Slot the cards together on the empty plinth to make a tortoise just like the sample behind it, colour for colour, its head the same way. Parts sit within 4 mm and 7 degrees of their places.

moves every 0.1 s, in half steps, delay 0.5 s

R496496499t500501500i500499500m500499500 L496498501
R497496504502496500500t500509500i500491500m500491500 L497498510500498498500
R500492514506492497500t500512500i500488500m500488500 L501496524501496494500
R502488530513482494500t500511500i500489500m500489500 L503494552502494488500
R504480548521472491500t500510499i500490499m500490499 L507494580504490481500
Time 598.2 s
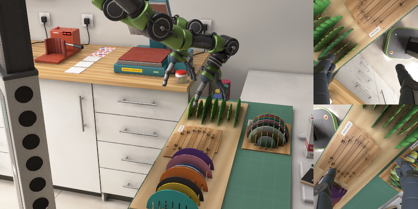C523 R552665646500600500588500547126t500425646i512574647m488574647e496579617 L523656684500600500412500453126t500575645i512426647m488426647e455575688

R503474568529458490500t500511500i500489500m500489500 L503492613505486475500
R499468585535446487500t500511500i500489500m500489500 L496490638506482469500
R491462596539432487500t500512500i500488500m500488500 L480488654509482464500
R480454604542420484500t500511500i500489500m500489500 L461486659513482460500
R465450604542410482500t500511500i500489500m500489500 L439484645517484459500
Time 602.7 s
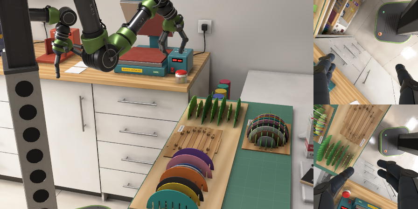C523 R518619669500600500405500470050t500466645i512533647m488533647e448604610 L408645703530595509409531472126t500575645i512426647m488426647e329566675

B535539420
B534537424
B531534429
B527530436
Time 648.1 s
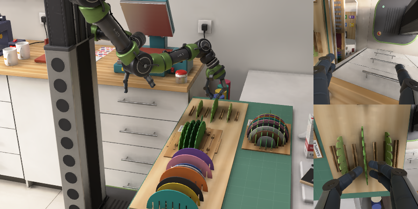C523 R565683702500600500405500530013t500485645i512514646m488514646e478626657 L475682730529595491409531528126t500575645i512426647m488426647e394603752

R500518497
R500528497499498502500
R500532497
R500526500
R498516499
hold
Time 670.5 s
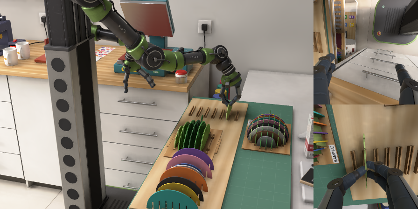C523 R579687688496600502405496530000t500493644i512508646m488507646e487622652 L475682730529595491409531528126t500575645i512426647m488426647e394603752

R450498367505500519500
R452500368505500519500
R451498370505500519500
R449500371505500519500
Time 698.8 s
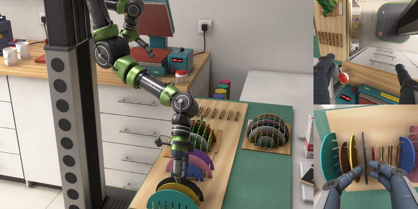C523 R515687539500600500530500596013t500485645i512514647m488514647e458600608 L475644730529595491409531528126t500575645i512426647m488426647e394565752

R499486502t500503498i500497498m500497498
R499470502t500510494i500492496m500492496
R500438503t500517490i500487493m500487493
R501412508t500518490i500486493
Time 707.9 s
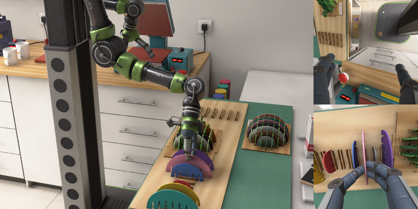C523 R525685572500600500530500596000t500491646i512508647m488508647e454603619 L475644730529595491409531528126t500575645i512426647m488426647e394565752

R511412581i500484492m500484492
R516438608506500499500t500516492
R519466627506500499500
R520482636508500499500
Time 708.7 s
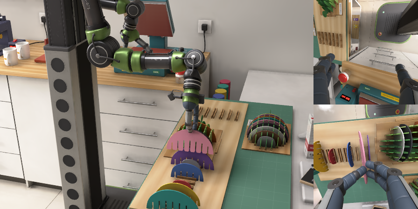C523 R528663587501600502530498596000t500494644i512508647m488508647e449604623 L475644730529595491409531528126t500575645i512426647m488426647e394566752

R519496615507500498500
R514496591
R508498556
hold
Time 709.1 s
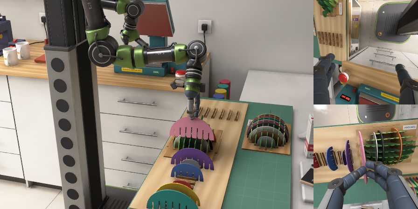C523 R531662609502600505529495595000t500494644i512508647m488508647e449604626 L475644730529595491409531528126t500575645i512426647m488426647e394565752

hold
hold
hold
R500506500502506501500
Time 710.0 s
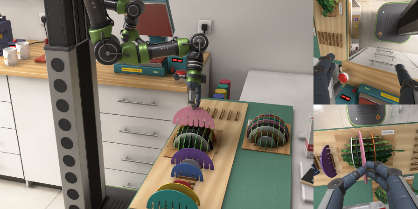C523 R534661626503600508529492595000t500494644i512508647m488508647e452603628 L475644730529595491409531528126t500575645i512426647m488426647e394565752

R497552500
R497548500
R500540500
R500538500
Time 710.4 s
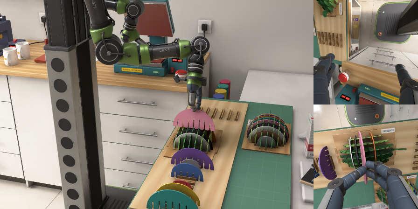C523 R534666626502600508534492594000t500494644i512508647m488508647e454603629 L475644730529595491409531528126t500575645i512426647m488426647e394565752

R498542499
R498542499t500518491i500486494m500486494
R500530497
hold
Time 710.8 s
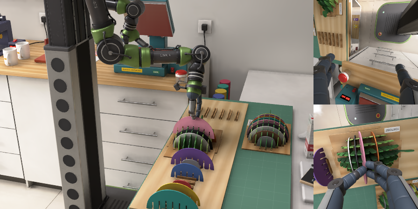C523 R534674626502600508534492594000t500493644i512507647m488507646e455603629 L475644730529595491409531528126t500575645i512426647m488426647e394565752

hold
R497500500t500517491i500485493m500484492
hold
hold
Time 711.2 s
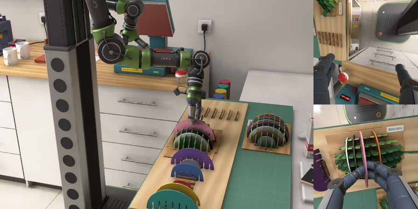C523 R534679626502600508534492594000t500493645i512507646m488508647e456603629 L475644730529595491409531528126t500575645i512426647m488426647e394566752

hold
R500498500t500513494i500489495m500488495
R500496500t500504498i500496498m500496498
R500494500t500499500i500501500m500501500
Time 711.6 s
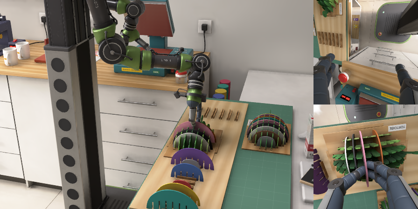C523 R534680626502600508534492594000t500493645i512508647m488508647e456603629 L475644730529595491409531528126t500575645i512426647m488426647e394565752

R500492500t500498500i500502500m500502500
R500484500t500497500i500503500m500503500
R498474496t500496500i500504500m500504500
R495454481t500494500i500505500m500505500
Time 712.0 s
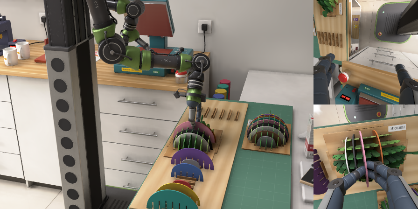C523 R534680626502600508534492594000t500493645i512508647m488508647e456603629 L475644730529595491409531528126t500575645i512426647m488426647e394565752

R487444458
R479460421498498499500m500502500
R471490390497498500500
R466518366496498502500
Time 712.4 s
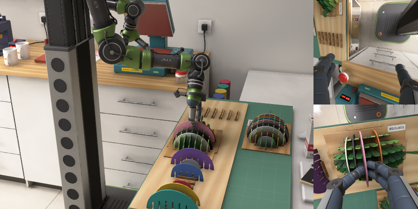C523 R534679626502600508534492594003t500490645i512510647m488511647e455603629 L475644730529595491409531528126t500575645i512426647m488426647e394565752

R463530357494498501500
R463536354494498501500
R461536353494498501500
R463538354494498501500
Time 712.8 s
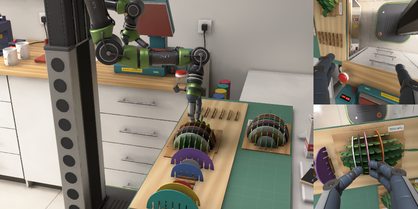C523 R532672619502600508533492594013t500485645i512514647m488515647e451604627 L475644730529595491409531528126t500575645i512426647m488426647e394565752

R463538354494498501500
R463538354494496501500
R461536353494496501500
R463536354494496501500
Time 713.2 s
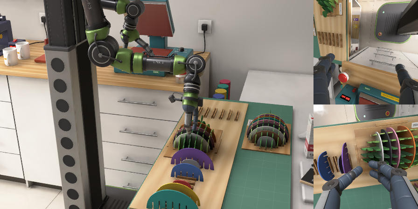C523 R527676597501600506532494594013t500485645i512515647m488515647e448604624 L475644730529595491409531528126t500575645i512426647m488426647e394565752

R463536357494498501500
R469530376494498501500
R474524402494498501500
R483514440
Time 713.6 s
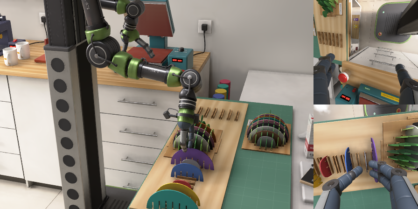C523 R521682574501600504531496595013t500485645i512515647m488515647e450604620 L475644730529595491409531528126t500575645i512426647m488426647e394565752

R491506468
hold
hold
hold
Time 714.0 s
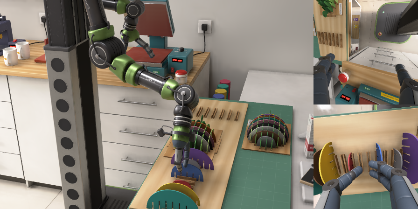C523 R516688553500600502530498595013t500485645i512515647m488515647e454602613 L475644730529595491409531528126t500575645i512426647m488426647e394565752

hold
R500514503498502499500
R500528503
R500538503
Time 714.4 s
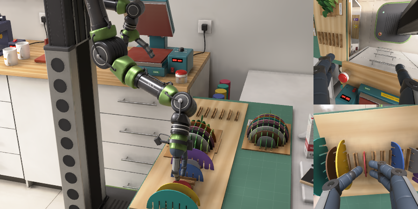C523 R514689547500600501529499596013t500485645i512515647m488515647e455602611 L475644730529595491409531528126t500575645i512426647m488426647e394565752

R499536502
R499526502
hold
hold
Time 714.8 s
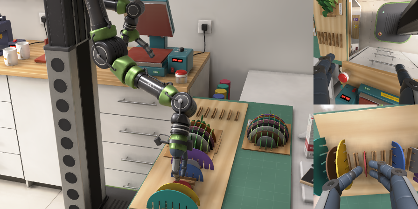C523 R514691547500600500530500595013t500485645i512515647m488515647e456601611 L475644730529595491409531528126t500575645i512426647m488426647e394565752

hold
hold
R498498499t500504501i500494500m500494500
hold
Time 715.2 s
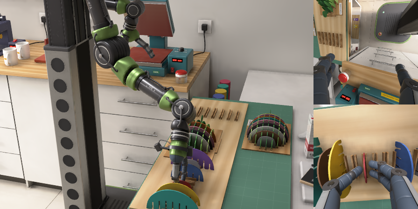C523 R514696547500600500530500595013t500485645i512515647m488515647e458601610 L475644730529595491409531528126t500575645i512426647m488426647e394565752

Rt500505500m500494499
Rt500506499i500494499m500493499
Rt500506500i500494500
R500496500t500503500i500498500m500498500
R500486500t500507496i500495497m500495497
R499470502t500514492i500490494m500490494
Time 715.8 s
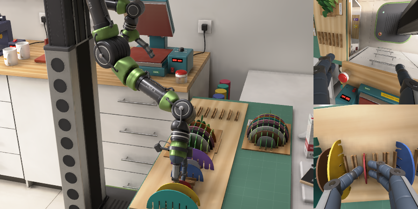C523 R514696547500600500530500595006t500488646i512510647m488510647e458601610 L475644730529595491409531528126t500575645i512426647m488426647e394565752

R500440507t500518489i500485492m500485492
R503416520t500517491i500486493m500486493
R510408550
R520414583
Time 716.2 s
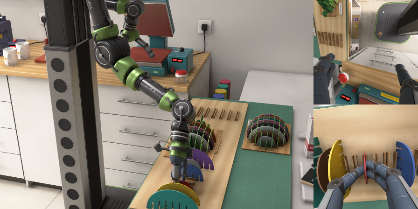C523 R514695547500600500530500595000t500491647i512508648m488508647e458601610 L475644730529595491409531528126t500575645i512426647m488426647e394565752

R526438615503500500500
R530458633
R532474643504500501500
R536480645506500499500
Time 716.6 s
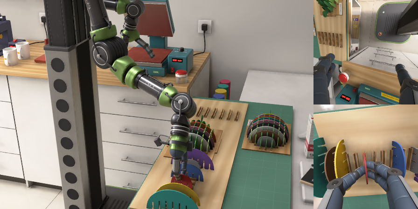C523 R515686548500600500530500595000t500493644i512507646m488507646e453602614 L475644730529595491409531528126t500575645i512426647m488426647e394565752

R536484648
R536484648
R533484648506500499500
R534484647
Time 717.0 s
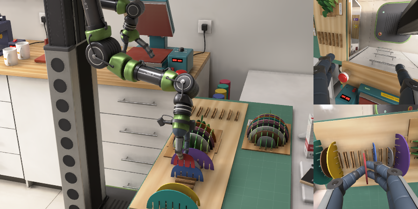C523 R519677565501600500530500595000t500493644i512507646m488507646e448604621 L475644730529595491409531528126t500575645i512426647m488426647e394566752

R534484647
R536484648506500499500
R536484648
R536484648
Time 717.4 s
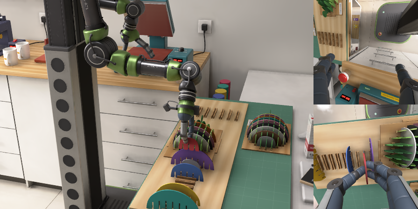C523 R524674587501600502530498595000t500493644i512507646m488507646e446604624 L475644730529595491409531528126t500575645i512426647m488426647e394566752

R536482648504500498500
R536484648506500499500
R536484648
R534490644506500499500
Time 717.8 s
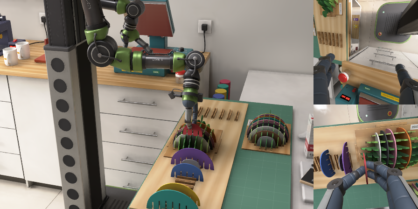C523 R530671610502600504530496595000t500493644i512507646m488507646e449604627 L475644730529595491409531528126t500575645i512426647m488426647e394565752

R531514634
R526544615
R518564579503500500500
R509568544
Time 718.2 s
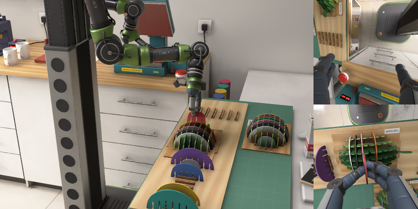C523 R535669633502600505530494595000t500493644i512507646m488507646e457602631 L475644730529595491409531528126t500575645i512426647m488426647e394565752

R504550518
hold
Rt500515493i500485493m500485493
hold
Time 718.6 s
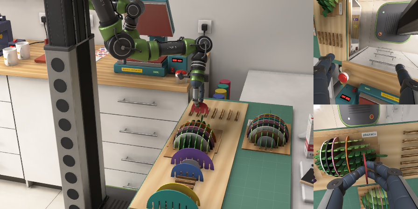C523 R540672653503600506530493595000t500493644i512507646m488507646e466599638 L475644730529595491409531528126t500575645i512426647m488426647e394565752

hold
hold
hold
hold
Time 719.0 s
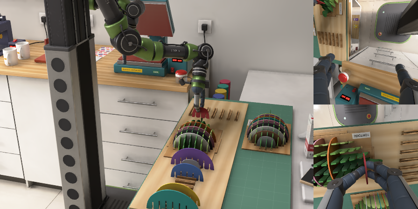C523 R542679657503600507530492595000t500493644i512507646m488507646e468598640 L475644730529595491409531528126t500575645i512426647m488426647e394565752

R497500498
hold
hold
R498498499
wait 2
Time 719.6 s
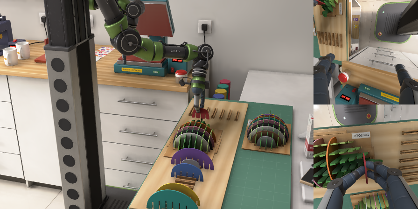C523 R542679657503600507530492595000t500492645i512507646m488507646e468598640 L475644730529595491409531528126t500575645i512426647m488426647e394565752

R500502497502500501500
R498508496504500501500
R498526496
R497544498
R498552499
R498550499
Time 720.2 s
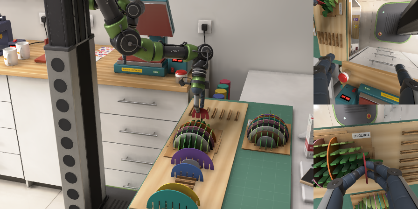C523 R541679657503600507530492595000t500492645i512507646m488507646e468598639 L475644730529595491409531528126t500575645i512426647m488426647e394565752

R500534500
hold
hold
hold
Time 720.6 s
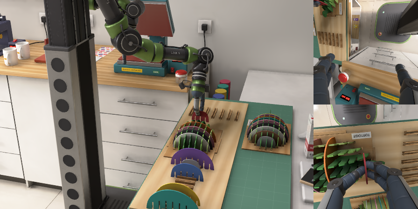C523 R541685657502600509530491595000t500492645i512507646m488507646e470597640 L475644730529595491409531528126t500575645i512426647m488426647e394565752

hold
R498498499t500512494i500489495m500489495
R498496499t500504498i500496498m500496498
Rt500499500i500501500m500501500
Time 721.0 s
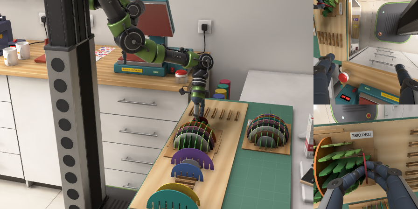C523 R541689657502600509530491595000t500492645i512507646m488507646e472596640 L475644730529595491409531528126t500575645i512426647m488426647e394565752

R498492499t500498500i500502500m500502500
R498484499t500497500i500503500m500503500
R498472499t500496500i500504500m500504500
R498448493t500495500i500505500m500505500
R495426484
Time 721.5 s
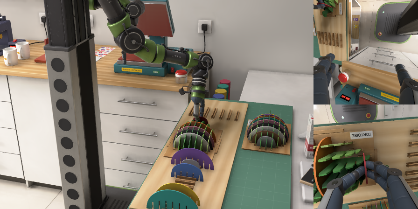C523 R541689657502600509530491595000t500491645i512508646m488508646e471597640 L475644730529595491409531528126t500575645i512426647m488426647e394565752

R489422452497500500500
R480434417
R473462387496500502500
R468486370496500502500
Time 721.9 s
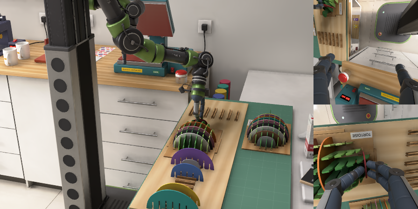C523 R541685656502600509530491595008t500487645i512512646m488512646e470597640 L475644730529595491409531528126t500575645i512426647m488426647e394565752

R467504362
R465512361494500501500
R465514361
R467514362494500501500
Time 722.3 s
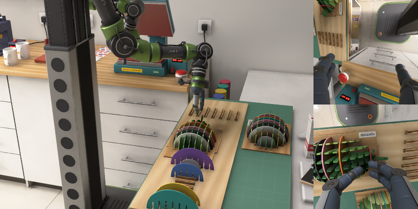C523 R539675647502600508530492595012t500485645i512514646m488514646e462601635 L475644730529595491409531528126t500575645i512426647m488426647e394565752

R467514362494500501500
R467514362
R468514360494500501500
R468514360494498501500
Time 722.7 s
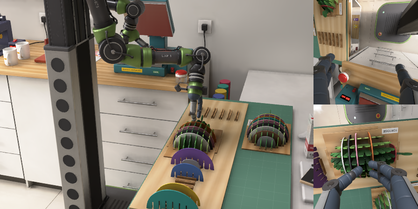C523 R534676625501600507530493595012t500485645i512514646m488514646e454603629 L475644730529595491409531528126t500575645i512426647m488426647e394565752

R467514362494498501500
R467514362494498501500
R467514362494500501500
R469516369494500501500
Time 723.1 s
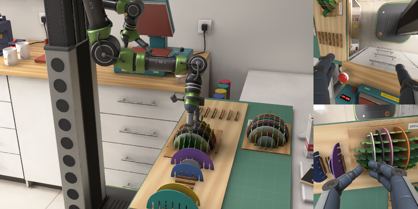C523 R529678603501600505530495595012t500485645i512514646m488514646e450604625 L475644730529595491409531528126t500575645i512426647m488426647e394565752

R475522393494500501500
R483528427
R490524460
hold
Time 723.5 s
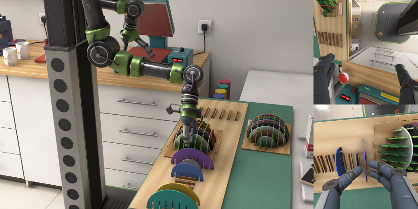C523 R524680582500600503530497595012t500485645i512514646m488514646e449604622 L475644730529595491409531528126t500575645i512426647m488426647e394565752

hold
hold
R500500500
hold
